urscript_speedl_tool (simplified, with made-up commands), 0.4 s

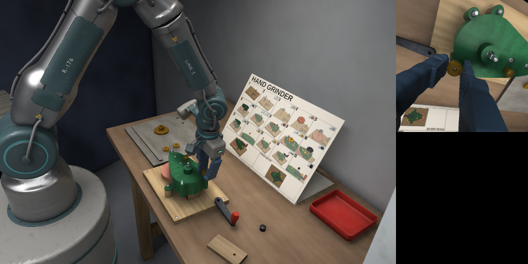R 22 648 804, -7 99 12, -53 -14 83, 23. Base. Camera 759, 0 54 84, 100 -1 0

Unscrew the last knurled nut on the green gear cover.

speedl(in_tool([0.022, -0.011, -0.002, 0.00, 0.31, -2.24]), a=5)
rq_move(228)
set_base([0.000, 0.000, 0.000])
